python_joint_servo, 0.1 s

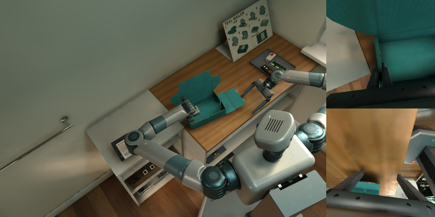R joints 71 70 -88 108 -64 55 -66, 512 -282 20, 0 65 -76, -100 1 0, 124. L joints 78 37 -90 118 -114 80 -96, 567 118 17, 22 -10 -97, 1 -99 11, 9. Torso joints 686. Base. Camera -188 477 1455, 53 -15 -84, -39 -92 -9
right.servo_j([1.235, 1.224, -1.540, 1.892, -1.121, 0.954, -1.156])
right.gripper.move(0.124)
left.servo_j([1.365, 0.649, -1.573, 2.065, -1.989, 1.403, -1.683])
left.gripper.move(0.009)
torso.move(0.686)
base.move(0.000, 0.000, 0.000)

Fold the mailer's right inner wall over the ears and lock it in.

right.servo_j([1.252, 1.198, -1.537, 1.933, -1.160, 0.937, -1.074])
left.servo_j([1.367, 0.632, -1.583, 2.056, -1.994, 1.418, -1.677])
left.gripper.move(0.007)
